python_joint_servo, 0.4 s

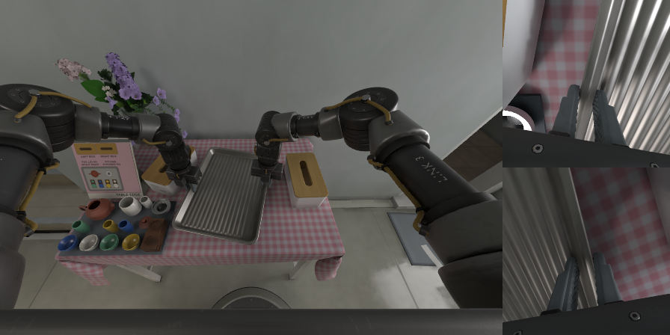R joints 89 1 -118 73 -62 6 -4, 558 -58 60, 1 0 -100, -21 -98 0, 18. L joints 92 26 -123 91 -58 2 -37, 537 241 61, -1 0 -100, -21 -98 0, 17. Torso joints 735. Base. Head 0 50. Camera 129 0 678, 64 0 -77, 0 -100 0
right.servo_j([1.548, 0.024, -2.062, 1.278, -1.088, 0.107, -0.074])
right.gripper.move(0.018)
left.servo_j([1.613, 0.456, -2.146, 1.593, -1.016, 0.033, -0.645])
left.gripper.move(0.017)
torso.move(0.735)
base.move(0.000, 0.000, 0.000)
head.move(0.000, 0.871)

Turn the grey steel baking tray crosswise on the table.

right.servo_j([1.661, 0.082, -1.951, 1.517, -1.203, 0.108, 0.256])
right.gripper.move(0.000)
left.servo_j([1.749, 0.437, -2.134, 1.595, -1.080, 0.150, -0.816])
left.gripper.move(0.000)
head.move(0.001, 0.872)
